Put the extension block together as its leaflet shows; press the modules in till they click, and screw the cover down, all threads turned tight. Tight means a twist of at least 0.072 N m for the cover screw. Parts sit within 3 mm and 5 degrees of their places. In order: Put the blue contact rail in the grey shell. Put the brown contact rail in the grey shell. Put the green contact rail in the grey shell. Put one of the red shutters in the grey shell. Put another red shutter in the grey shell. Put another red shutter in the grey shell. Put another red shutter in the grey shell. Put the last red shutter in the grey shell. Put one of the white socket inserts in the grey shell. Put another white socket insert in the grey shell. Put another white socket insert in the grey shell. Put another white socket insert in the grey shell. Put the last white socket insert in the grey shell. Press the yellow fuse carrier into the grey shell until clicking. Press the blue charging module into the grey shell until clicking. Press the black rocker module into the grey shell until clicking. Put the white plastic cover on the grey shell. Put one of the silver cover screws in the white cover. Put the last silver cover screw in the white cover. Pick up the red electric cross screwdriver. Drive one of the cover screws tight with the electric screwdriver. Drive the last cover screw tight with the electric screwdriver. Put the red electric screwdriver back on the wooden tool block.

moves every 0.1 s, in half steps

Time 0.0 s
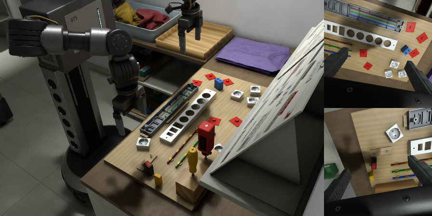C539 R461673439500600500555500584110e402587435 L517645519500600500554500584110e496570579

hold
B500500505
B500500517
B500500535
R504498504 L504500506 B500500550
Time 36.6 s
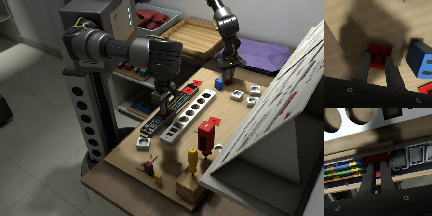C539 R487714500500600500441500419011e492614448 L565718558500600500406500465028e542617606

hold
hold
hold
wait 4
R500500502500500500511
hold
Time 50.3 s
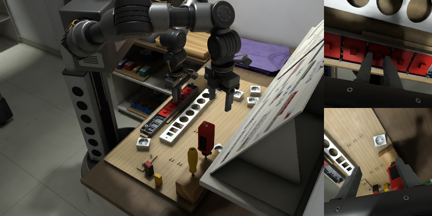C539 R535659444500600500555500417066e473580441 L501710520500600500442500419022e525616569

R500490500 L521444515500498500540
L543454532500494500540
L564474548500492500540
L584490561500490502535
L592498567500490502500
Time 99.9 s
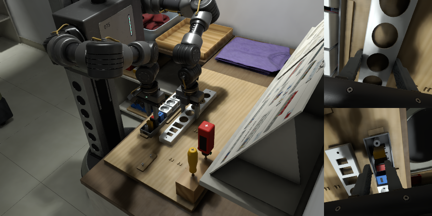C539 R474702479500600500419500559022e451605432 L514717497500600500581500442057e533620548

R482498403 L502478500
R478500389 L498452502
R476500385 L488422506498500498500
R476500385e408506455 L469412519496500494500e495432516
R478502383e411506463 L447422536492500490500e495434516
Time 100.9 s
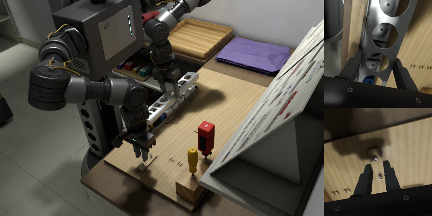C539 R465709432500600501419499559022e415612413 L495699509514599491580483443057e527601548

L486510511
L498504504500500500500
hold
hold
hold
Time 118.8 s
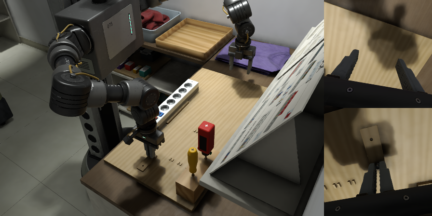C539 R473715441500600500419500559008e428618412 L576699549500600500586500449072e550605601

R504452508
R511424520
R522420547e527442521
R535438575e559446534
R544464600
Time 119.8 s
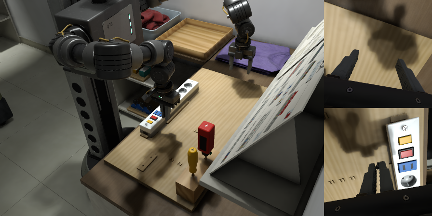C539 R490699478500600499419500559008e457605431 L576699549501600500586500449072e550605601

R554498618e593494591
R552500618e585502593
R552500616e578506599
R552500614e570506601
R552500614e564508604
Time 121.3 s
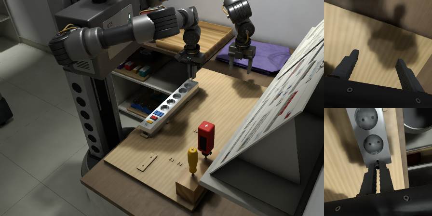C539 R520701546500600500419500559008e491610497 L576699550500600500586500449072e550605601

hold
hold
R500504500
R500510498e500500504
R500516498
R498518500
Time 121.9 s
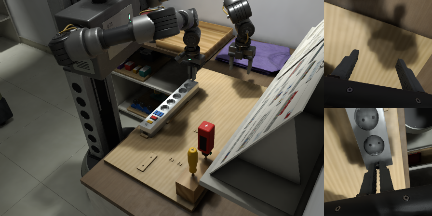C539 R520703546500600500419500559008e491610497 L576699550500600500586500449072e550605601

R498516500
R500512500
hold
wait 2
R500500500500500500510
R500500500500500500508
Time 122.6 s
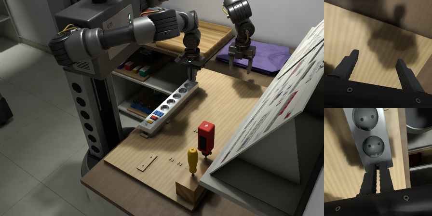C539 R520705546500600500419500559008e492612497 L576699550500600500586500449072e550605601

hold
hold
R498496500
R498484498
R500468496500498500540
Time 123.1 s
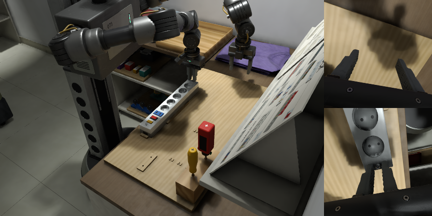C539 R520705546500600500419500559016e492611497 L576699550500600500586500449072e550605601

R501440482500492500540
R499416464500486500540
R500404442500480500536
R499404426500474500500
R499408416500470500500e460424438
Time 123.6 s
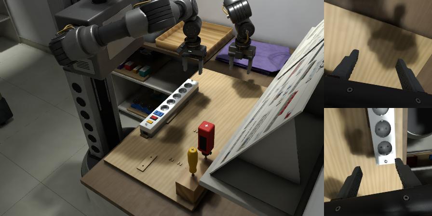C539 R520686536501600500412501548064e487598488 L576699550500600500586500449072e550605601

R499410414500468500500e454424440
R499414414500468502500
R501416412500466502500
R501422406500464500500
R502434398498462500500
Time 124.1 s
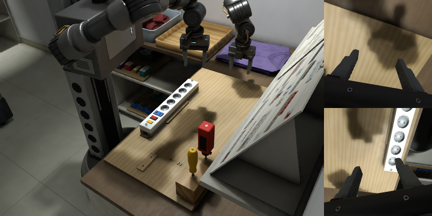C539 R520667517500600500403500525064e475582473 L576699550500600500586500449072e550605601

R500456390498460500500
R500476384498458500500
R500492380500456500500e458486442
R500498378500454500500e460488448
R500500378500454500500
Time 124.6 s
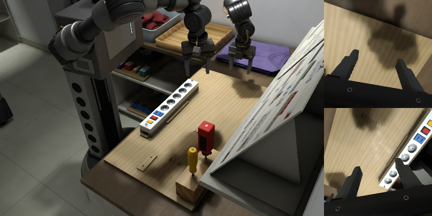C539 R521659487501600500401501486064e465576460 L576699550500600500586500449072e550604601

R500498380498456500500
R500498378498456498500
R500500378498454498500
R500500378500454500500
R500500378498454500500e489514472
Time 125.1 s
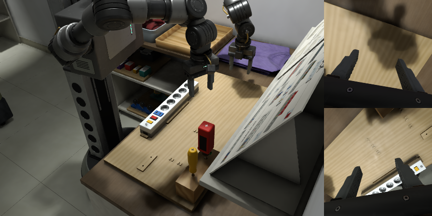C539 R521659458501600500413501451064e458577451 L576699549500600500586499449072e550605601

R500500378498454500500
R500502378498454498500e499524476
R500500382498456498500e507524484
R500500390498460498500e515530487
R501498418498468500500e518524497
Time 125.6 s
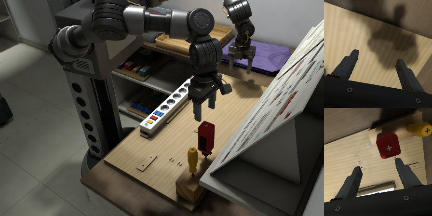C539 R521659432502600500434501425064e458582446 L576699549500600500586500449072e550605601

R502500446498478500500
R501500474
R500500490
R500498498500500500500
hold
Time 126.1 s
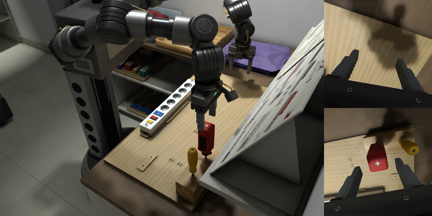C539 R522659422502600500444501417064e460584446 L576699550500600500586500449072e550604601

hold
hold
hold
R498500502
hold
hold
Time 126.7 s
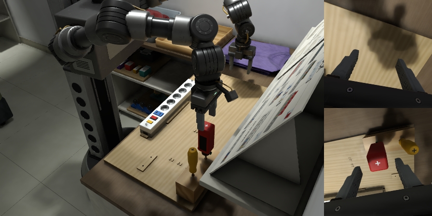C539 R521659422502600500444501417064e460584446 L576699550500600500586500449072e550604601

hold
R500508502
R500522504500502500500
R500542502
R500556500500502502500
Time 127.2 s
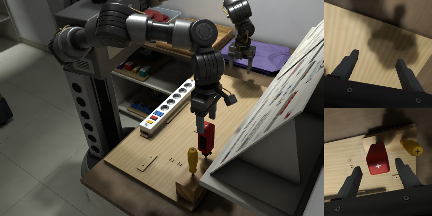C539 R521664423501600500443501418064e460586444 L576699550500600500586499449072e550604601

R500566500e505544474
R502568500
R500566500
R500558500
R500542500
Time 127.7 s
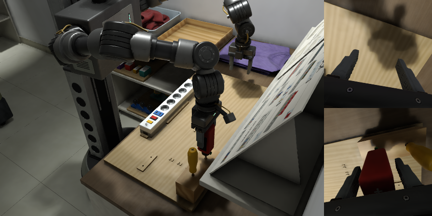C539 R522680423500600500443500418064e461596439 L576699549500600500586500449072e550604601

R500526500
R500512500
hold
R500500502
R500500502500500498460
R500500500500500500460
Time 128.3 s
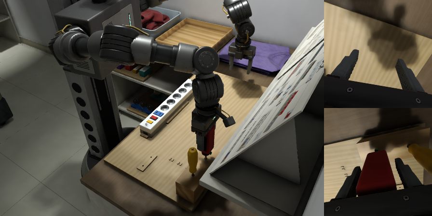C539 R522682423501600500443501418064e461598438 L576699550500600500586500449072e550604601

R500500500500500500460
hold
R500500500500500500460
R500500500500500500490
R498500500500500500490
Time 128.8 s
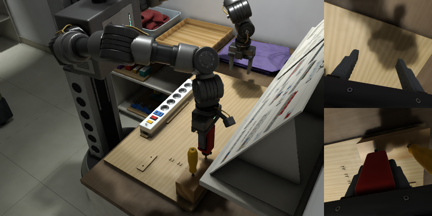C539 R522682423501600500443501418042e461598438 L576699550500600500586500449072e550604601

R498500500500500500490
hold
hold
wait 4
R500492500
R500478500
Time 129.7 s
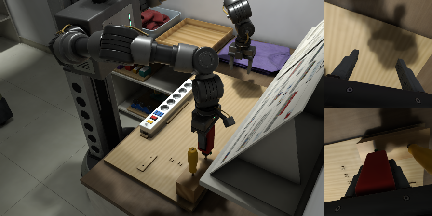C539 R522682423501600500443501418042e461598438 L576699549500600500586500449072e550604601

R500450500
R498418502
R498406512
R497416530
R498444558
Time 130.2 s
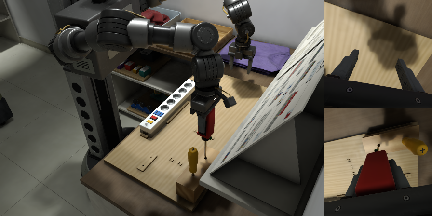C539 R521665426501600499443500418042e460589443 L576699549500600500586500449072e550604601

R499472588
R498490610
R498496620
R499498626
R499498626e511478530
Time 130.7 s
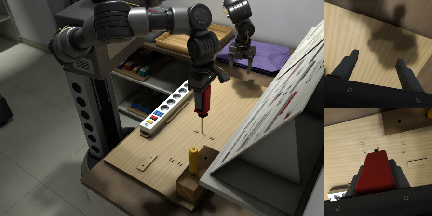C539 R521663449501600500443500418042e459584445 L576699549500600500586500449072e550604601

R499498626e514472543
R497496626e518476545
R497498626e524488543
R497498626e530492547
R497498626e534494553
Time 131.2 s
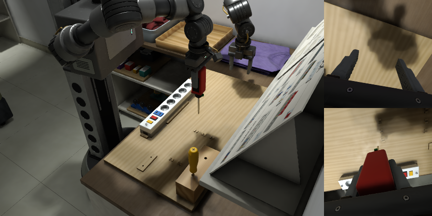C539 R521663482501600500443500418042e464580455 L576699549500600500586500449072e550605601

R499498624e536496559
R499498624e536498565
R497498624
R497498624500500502500
R497498624
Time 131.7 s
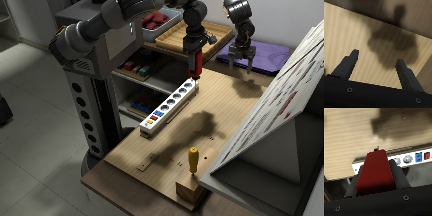C539 R520663512500600500443500418042e472579471 L576699549500600500586500449072e550605601

R497498626
R497498626
R498500620
R498502612
R499510588
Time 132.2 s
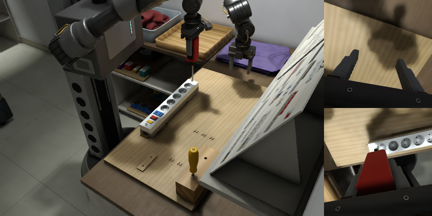C539 R520664541500600500443499418042e479581492 L576699550500600500586500449072e550605601

R500522558
R499524528
R500514510
hold
hold
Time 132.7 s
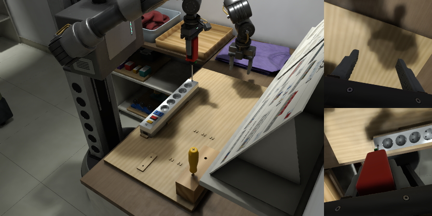C539 R520667546500600500443500418042e481584499 L576699549500600500586500449072e550605601

hold
R498498500
R498502498500502500500
R498506498
R498510500
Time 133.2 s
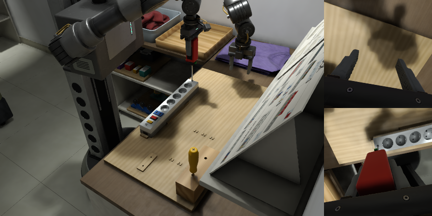C539 R520668546500600500442500418042e482584498 L576699550500600500586500449072e550605601

R498510500
R498510500
hold
hold
hold
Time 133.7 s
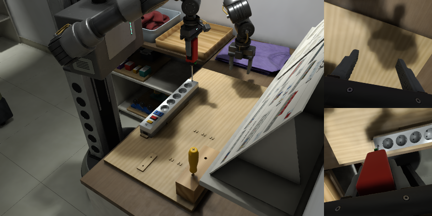C539 R520668546500600500442500419042e482585498 L576699550501600500586499449072e550605601

hold
R498510500
hold
R500510500
hold
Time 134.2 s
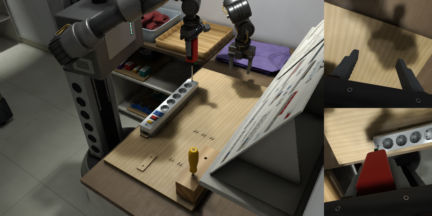C539 R520669546500600500442500419042e482585498 L576699550501600500586499449072e550605601

hold
R498510500
hold
hold
hold
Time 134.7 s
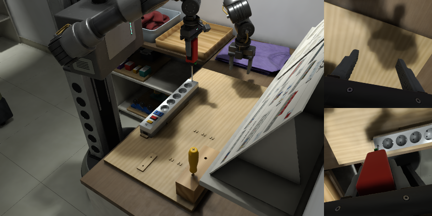C539 R520669546500600500442500419042e482585498 L576699550501600500586499449072e550605601

R500510500
hold
hold
R498510500
hold
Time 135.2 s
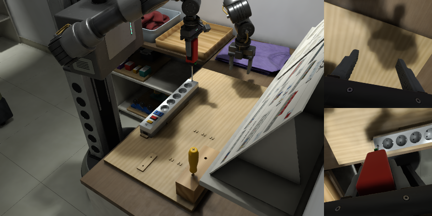C539 R520669546500600500442500419042e482585498 L576699550501600500586499449072e550605601

hold
hold
hold
hold
R498510500
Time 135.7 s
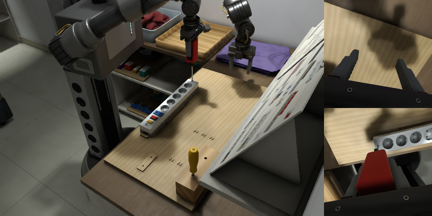C539 R520669546500600500442500419042e482585498 L576699550501600500586499449072e550605601

hold
hold
hold
hold
R500510500
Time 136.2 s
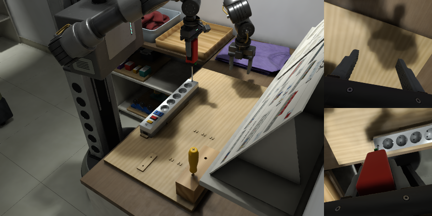C539 R520669546500600500442500419042e482585498 L576699550501600500586499449072e550605601

hold
hold
R498510500
hold
hold
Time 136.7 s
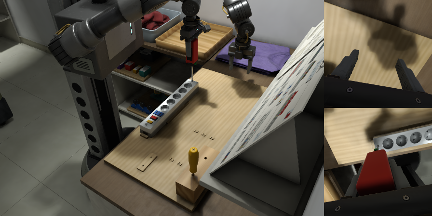C539 R520669546500600500442500418042e482585498 L576699550501600500586499449072e550605601

hold
hold
hold
hold
hold
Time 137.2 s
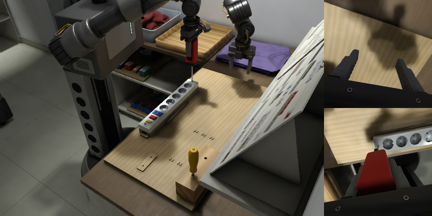C539 R520669546500600500444500417042e482585499 L576699550501600500586499449072e550605601

hold
R500504500
R500498500502502502500e498494498
R500496500502496502500
R498496500502488500500
R498496500500482500500
